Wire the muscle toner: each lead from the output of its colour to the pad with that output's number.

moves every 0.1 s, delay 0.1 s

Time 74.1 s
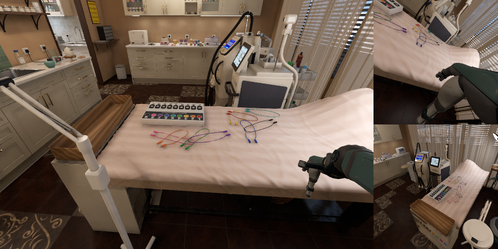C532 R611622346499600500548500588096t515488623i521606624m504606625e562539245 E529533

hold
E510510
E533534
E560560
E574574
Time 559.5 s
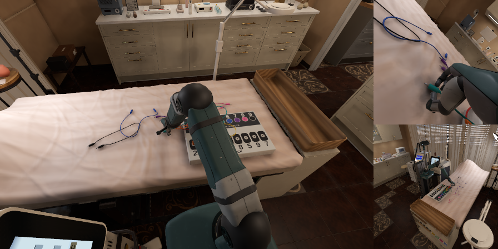C548 R471699409500600500459500591007t517531607i518562608m506543574e508575337 E488549

Rt501499499i500498499
Rt500502498i500496498m500500498
Rt500500499i500499499m500501500
Rt500504499i500497499m500500499
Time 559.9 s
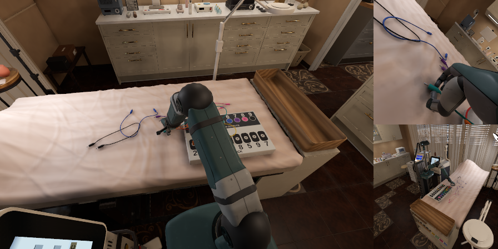C548 R471699409500600500459500591004t518532606i518559607m506543573e508575337 E488549

Rt500500501i500502501m500500501
Rt500500501m500500501
hold
R500501500
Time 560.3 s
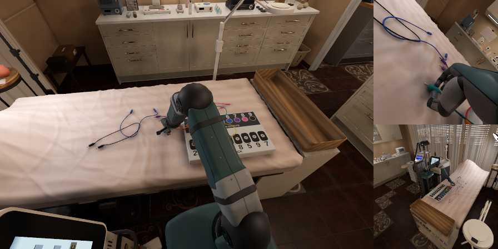C548 R471699409500600500459500591004t518533606i518560608m506543574e508575337 E488549

hold
R500500500
hold
Rt500505500i500495500
hold
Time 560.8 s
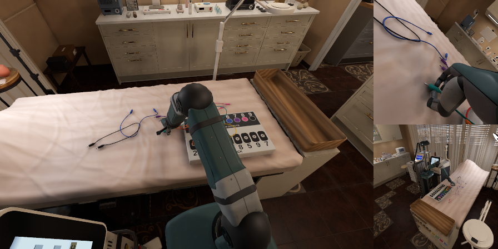C548 R471699409500600500459500591004t518533607i518561608m506544574e508575337 E488549

Ri500495500
Rt500500498i500498498
Rt501504496i501495496m500500498
Rt501507495i502493495m500500497
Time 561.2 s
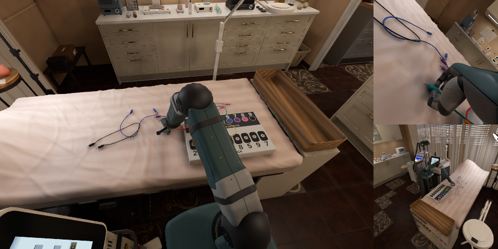C548 R471699409500600500459500591001t517535607i518558608m506544574e508575337 E488549

Rm500500497
Rt500508497i501493497m500500497
Rt501507497m500500497
Rm500500497
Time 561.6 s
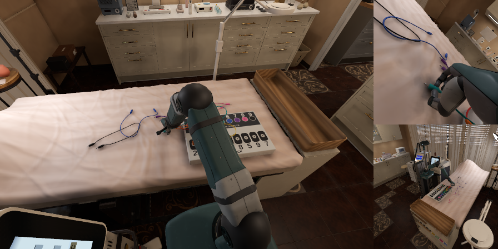C548 R471699409500600500459500591000t517536605i518558607m506544570e508575337 E488549

Rt501507497i501492496m500500497
hold
Rm500500497
R500500500500499499500t501510496i502490495m500500497
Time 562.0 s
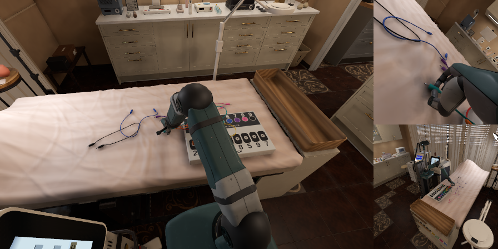C548 R471699409500600500459500591000t518536606i518557607m506544567e508575337 E488549

R500499500502495496500t502517491i503484490m500501498
R500499500503490494500t503521486i505480486m500501498
R500499500504488492500t503521486
R499498500504488492500t503522486i504479486
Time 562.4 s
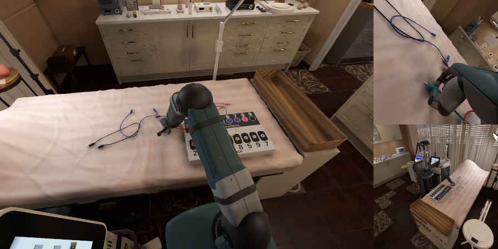C548 R472699409506600504450500586000t518537606i519557607m506545564e508575337 E488549

R500491500503492495500
R502482499502497498500
R507473499502498498500
R513466499502497497500
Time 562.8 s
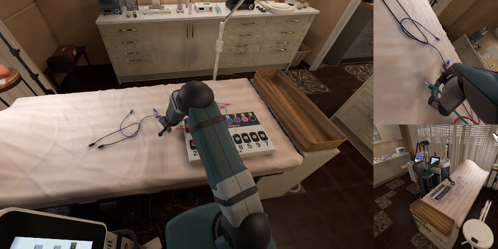C548 R473694409512599509441500581000t518537606i519557608m506545563e508572335 E488549

R519460498503496496500
R524456497503496495500
R525455497504496495500
R526455498504496494500
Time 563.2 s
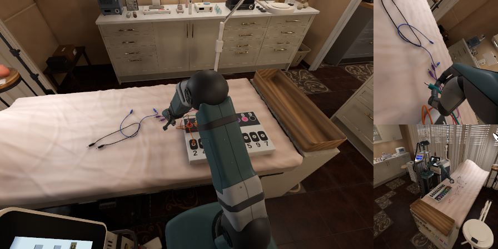C548 R481676408518597515437500577000t518537606i519557608m506545563e514560328 E488549

R528456498504496494500
R530457497504496494500
R535461497505497494500
R540467497505498494500
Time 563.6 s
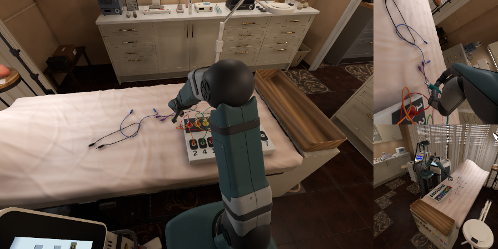C548 R493657407525594523432500573000t518537606i519557608m506545563e522548316 E488549

R546476497506500494500
R550485496506501494500
R552494495505502494500
R553501495504503494500
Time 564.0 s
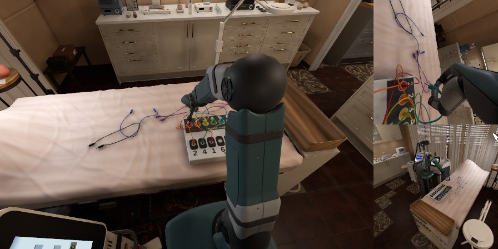C548 R516648405534588532433500574000t518537606i519557608m506545563e531540306 E488549

R554505496505504494500
R554507496505505494500i505479484m500500499
R553508495504505494500
R553509495504506494500
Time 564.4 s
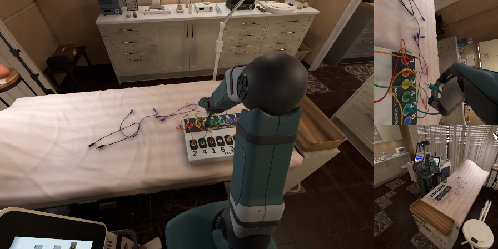C548 R535650404543583535437500578000t518537606i519557608m506545563e536539305 E488549

R553509494504506494500
R553509493504506494500
R553510491504506494500
R552512488504507493500
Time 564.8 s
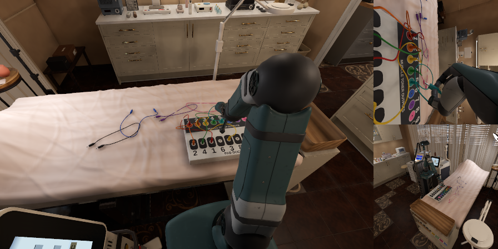C548 R560654401554576535445500584000t518537606i518557608m506545562e543541307 E488549

R550515484504507493500
R548516481504507493500
R545518479503507493500
R540521478503506494500
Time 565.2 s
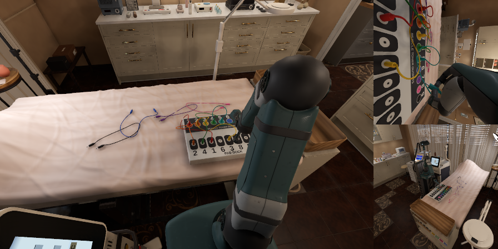C548 R580661393564569534454500589000t518537606i518557608m506545562e551544311 E488549

R531524482502505495500
R522526487501504496500
R512523493501502498500
R505519497
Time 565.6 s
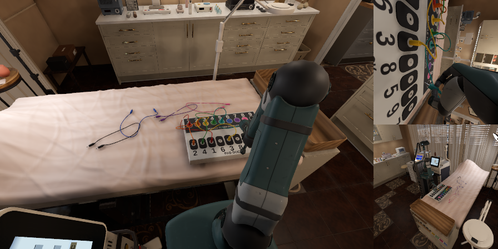C548 R590671387570564532459500591000t518537606i518557608m506545562e557550319 E488549

R501510499
R500503500
R500500500
hold
R500501500
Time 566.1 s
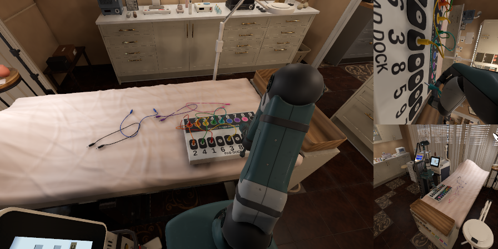C548 R590674387570564532459500591000t518537606i518557608m506545562e559552321 E488549

R501507502
R501514505
R501515506
R502512506
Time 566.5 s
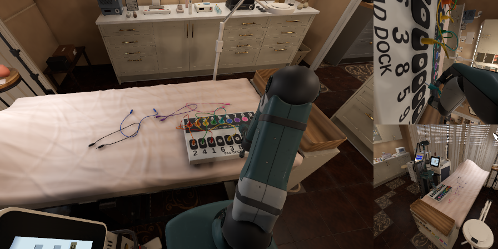C548 R591678389570564532459500591000t518537606i518557608m506545562e560556325 E488549

R502508506
R502506505
R501503503
hold
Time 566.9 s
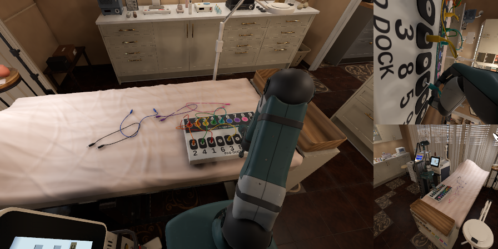C548 R592681391570564532459500591000t518537606i518557608m506545562e561559327 E488549

hold
hold
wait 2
R500502500t504520488i505480485
R500503499t503516491i504483488
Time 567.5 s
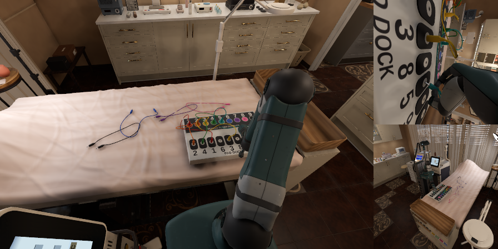C548 R592681391570564532459500591000t517537606i518557608m506545562e561559327 E488549

R498502499t502512494i503487491
R496500497500499500500t502508497i502490494
R494499496t502507498i502492495
R494499496500499500500t502506498i502493496
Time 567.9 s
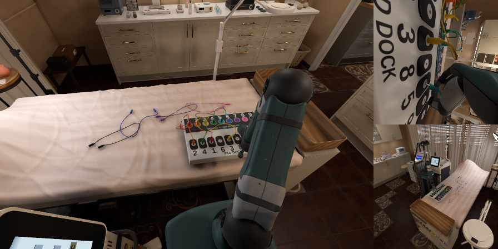C548 R590681390570564532458500591000t518536606i518557608m506545562e561559328 E488549

R494500496500499500500t501505498i501494496
R494501496t501505498
R496501497t501504498i500494496
R498501498i501495497
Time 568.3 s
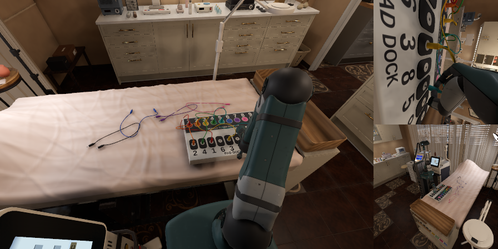C548 R588680389569564533457499590001t518535607i518557608m506545562e559558327 E488549

Rt501504498
hold
R499501499t501506497i501494496m500500501
R498501499500499500500t502513493i503487492m500500503
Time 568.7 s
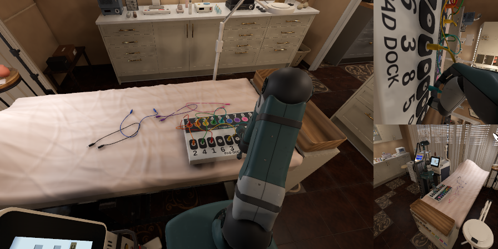C548 R588680389569564533457499590001t518535607i518557608m506545562e559558327 E488549

R497502499t503521487i504481487
R498503498t504523485i505479484m500500501
R499505498m500500499
R499506499m500500498
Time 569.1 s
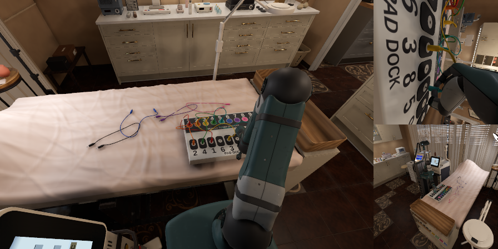C548 R587681389569564534457499590000t517536606i518558608m506545564e559558328 E488549

R499506499
R500505499
R500504499
hold
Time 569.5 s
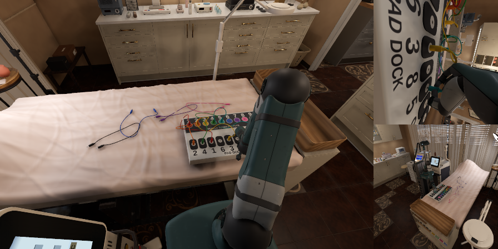C548 R587682389569564534457499590000t517536606i518558608m506545563e559559328 E488549

R499503499
hold
hold
R500502500t503517490i504483489
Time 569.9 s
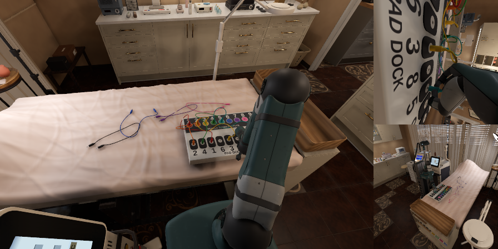C548 R587682389569564534456499590000t517536606i518558608m506545563e559559328 E488549

R500501500500500500500t501506497i501494497
R500500500t500499500i500501500
Rt500496501i500503500
R501498500498502504500t500494501i499505500
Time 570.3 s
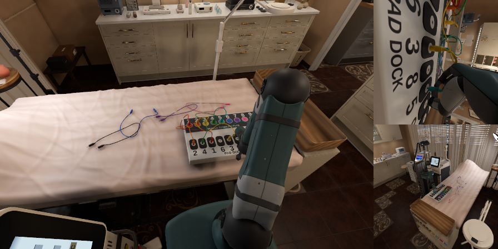C548 R587682389569564534457499590001t517535607i518558608m506545563e559559328 E488549

R502495501496505509500t500494501i499506500m500499505
R503493501495508512500t500497499m500498507
R503493501495509513500t501499499i500502500m500498508
R502493501495510514500m500500506
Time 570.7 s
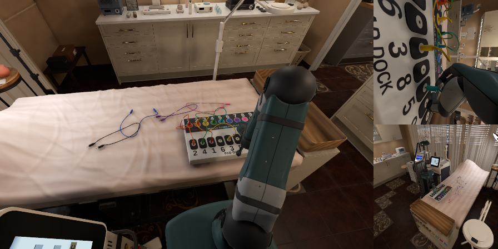C548 R588680389560576523466499594009t517530607i518564608m506543570e559554323 E488549

R502494500496510514500m500501504
R502495501496511513500m500501503
R502497501497511513500
R501497500498512513500
